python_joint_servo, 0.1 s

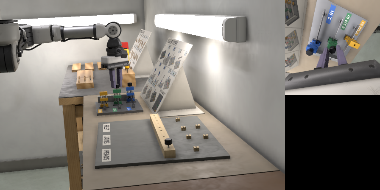R joints -93 96 89 99 84 90 48, 619 352 100, 0 0 -100, -82 -57 0, 22. Torso joints 621. Base. Camera 511 -1314 404, 12 97 -21, 99 -14 -5
arm.servo_j([-1.618, 1.672, 1.550, 1.734, 1.468, 1.578, 0.844])
arm.gripper.move(0.022)
torso.move(0.621)
base.move(0.000, 0.000, 0.000)

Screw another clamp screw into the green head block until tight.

arm.servo_j([-1.619, 1.692, 1.567, 1.733, 1.450, 1.558, 0.333])
